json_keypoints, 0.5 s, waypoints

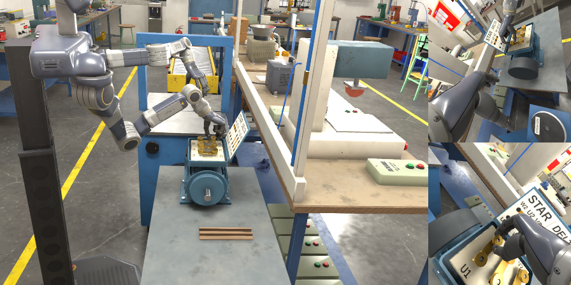R 567 -41 995, -1 1 -100, 100 6 -1, 19, tips 14 30 124, 24 64 125, 6 63 125, -9 41 57, -21 41 52. L 592 300 1093, 0 0 -100, -34 94 0, 96, tips 15 12 123, 21 -106 124, 4 -106 125, -13 -107 122, -28 -104 102. Base. Camera 10 -1350 1631, 36 83 -42, 93 -37 5
{"right": {"points": [568.1, -41.9, 1115.2, 547.5, -42.1, 995.4, 586.0, -39.9, 995.0], "thumb": [14.3, 30.3, 124.0], "index": [23.7, 64.2, 125.0], "middle": [5.9, 63.5, 125.1], "ring": [-9.4, 40.7, 57.4], "little": [-21.2, 40.7, 52.4]}, "left": {"points": [592.6, 299.4, 1212.8, 572.6, 354.2, 1093.0, 612.3, 245.2, 1092.7], "thumb": [15.0, 12.0, 123.1], "index": [21.1, -105.6, 124.2], "middle": [4.0, -106.2, 125.3], "ring": [-12.6, -106.9, 121.5], "little": [-28.2, -104.4, 102.2]}, "base": [0.0, 0.0, 0.000]}

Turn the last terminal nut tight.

{"right": {"points": [567.9, -40.9, 1114.5, 562.2, -29.1, 994.6, 572.5, -50.9, 994.4], "thumb": [17.3, 42.7, 120.5], "index": [22.5, 57.6, 123.4], "middle": [6.3, 56.6, 122.5], "ring": [-10.2, 42.4, 56.0], "little": [-21.2, 41.4, 50.7]}, "left": {"points": [593.1, 299.4, 1212.4, 573.1, 354.2, 1092.6, 612.9, 245.2, 1092.3]}, "base": [0.1, -0.1, 0.000]}
